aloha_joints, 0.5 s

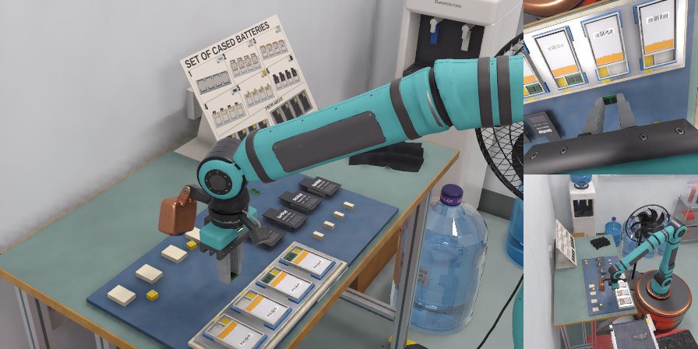R joints -16 1 118 0 61 18, 595 152 67, 0 0 -100, 3 100 0, 22. Camera 34 904 863, 47 -71 -53, -84 -55 0
[-0.282, 0.017, 2.056, -0.004, 1.071, 0.314, 0.20]

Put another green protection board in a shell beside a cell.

[-0.349, -0.036, 2.134, 0.000, 1.041, 0.364, 0.17]
